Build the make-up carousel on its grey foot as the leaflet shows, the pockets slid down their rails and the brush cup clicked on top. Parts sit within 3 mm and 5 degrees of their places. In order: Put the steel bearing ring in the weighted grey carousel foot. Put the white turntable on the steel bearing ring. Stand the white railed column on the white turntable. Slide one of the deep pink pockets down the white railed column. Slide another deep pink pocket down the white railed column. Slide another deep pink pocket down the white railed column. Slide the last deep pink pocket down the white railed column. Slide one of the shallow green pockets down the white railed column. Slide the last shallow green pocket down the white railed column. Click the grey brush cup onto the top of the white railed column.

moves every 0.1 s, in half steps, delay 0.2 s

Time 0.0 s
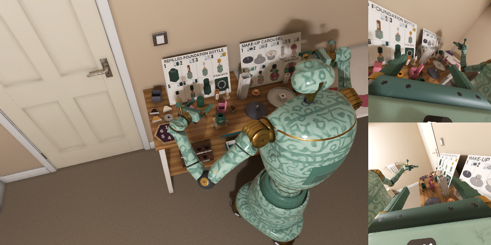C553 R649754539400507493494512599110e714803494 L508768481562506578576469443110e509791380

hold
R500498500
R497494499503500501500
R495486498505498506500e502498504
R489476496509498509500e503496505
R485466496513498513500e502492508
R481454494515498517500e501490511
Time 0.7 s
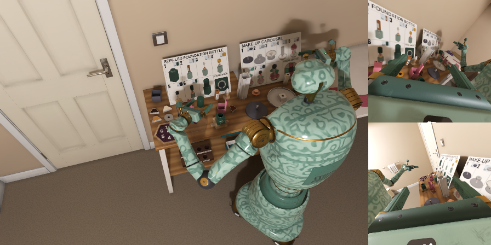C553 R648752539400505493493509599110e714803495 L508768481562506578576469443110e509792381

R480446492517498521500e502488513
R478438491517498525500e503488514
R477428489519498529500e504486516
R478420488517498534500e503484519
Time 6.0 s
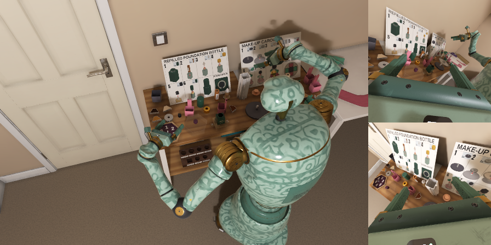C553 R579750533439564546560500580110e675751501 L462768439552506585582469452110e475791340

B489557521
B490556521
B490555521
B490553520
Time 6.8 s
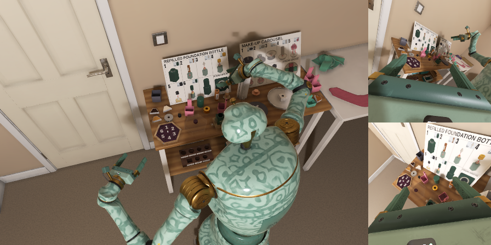C553 R530750502434564539551500586110e626751480 L423768396542506590587469462110e446791297

B494532512
L503498501 B495527510
B496522508
B498515506
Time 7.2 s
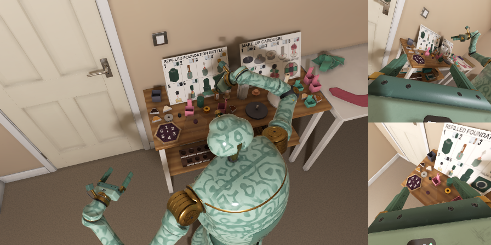C553 R512750489433564536547500588110e612751472 L410768379538506592588469465110e438791283

B499509503
hold
hold
R488518504500500500460
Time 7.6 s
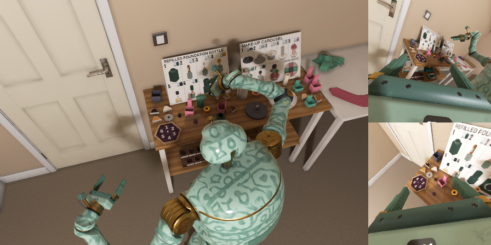C553 R507750486432565535546500589110e607751469 L406768374537506593589469466110e436791278

R471542508500500500460
R452566511500500500460
R443580515500502500488
R437588518499504498500
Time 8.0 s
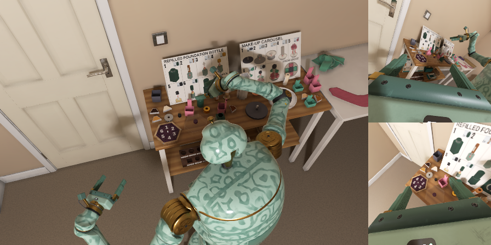C553 R501758487432565535546500589070e603756471 L406768374537506593589469466110e436791278

R437590518498506496500
R437592518497510495500
R439592517495514494500
R439592517494516492500
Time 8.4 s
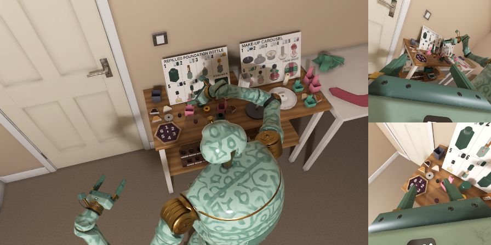C553 R490774491435567536549500587069e591766472 L407768374537506593589469466110e436791278

R440592519493516490500
R438592520495516491500
R437594518495516491500
R441592516495516491500
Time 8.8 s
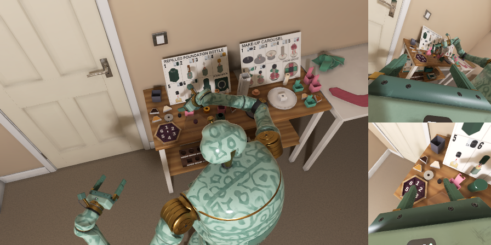C553 R475796496445573540559501581069e576775471 L407768374537506593589469466110e436791278

R443586515494514492500
R455568514495512494500
R467550510497510495500
R482526505
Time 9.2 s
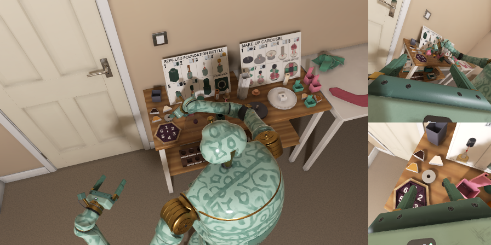C553 R463814499453578541567500574069e560780467 L406768374537506593589469466110e436791278

hold
hold
R503498501
hold
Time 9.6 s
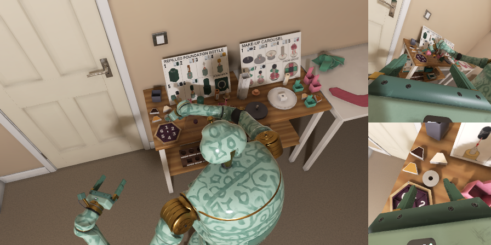C553 R461818500455579542569500573069e557781466 L407768374537506593589469466110e436791278

hold
R492512511
R481526521
R472544525
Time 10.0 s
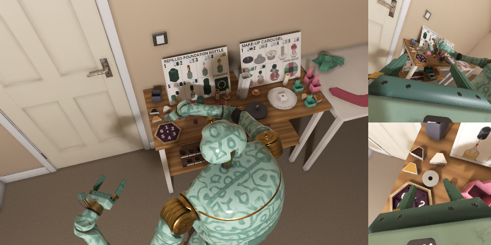C553 R460819501455579542569500573069e556781465 L407768374537506593589469466110e436791278

R472552525
R479548520500500500500
R487534513
R494516505
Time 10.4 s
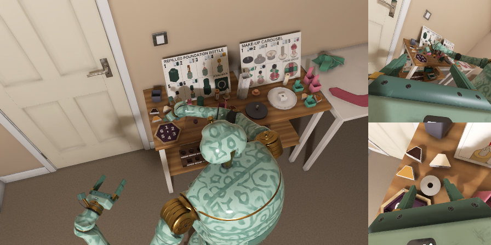C553 R455829506456579542569500573069e549782462 L406768374537506593589469466110e436791278

hold
hold
hold
R500500500500500500460
R500500500500500500460
